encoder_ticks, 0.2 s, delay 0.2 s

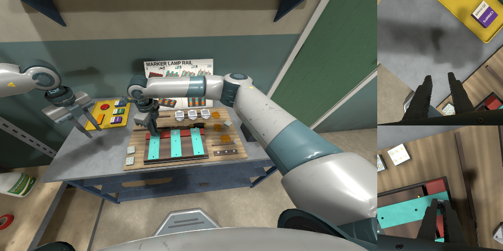R joints 84 1 -88 90 83 -91 21, 545 124 72, 1 0 -100, 92 -39 1, 12. L joints 116 62 -118 117 -82 81 -77, 517 368 147, 0 0 -100, 78 -62 0, 33. Torso joints 639. Base. Camera 134 -6 581, 65 -7 -76, -11 -99 0
3000,2060,1043,3067,2992,1009,2289,12,3365,2757,710,3380,1118,2967,1171,33,639,0,0,2048

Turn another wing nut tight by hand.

2993,2060,1060,3068,2988,991,2827,40,3371,2757,713,3380,1124,2973,1171,33,634,0,0,2048
